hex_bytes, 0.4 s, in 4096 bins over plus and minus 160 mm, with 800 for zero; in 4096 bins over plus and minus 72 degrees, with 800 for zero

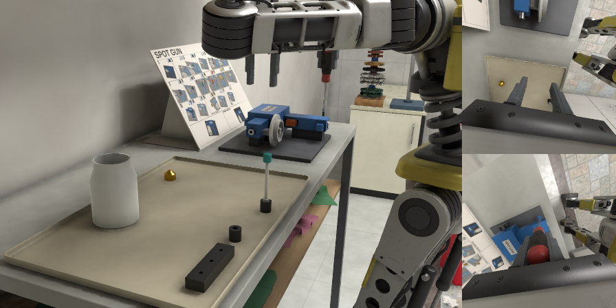R 274 165 1322, 0 100 2, 84 1 -55, 29. L 71 168 1048, 0 100 0, 88 0 -47, 46. Base. Camera 391, 0 31 95, 100 -1 0

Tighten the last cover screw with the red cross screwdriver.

80D7FC7E48147F929FD4380080080080080080095A800800800
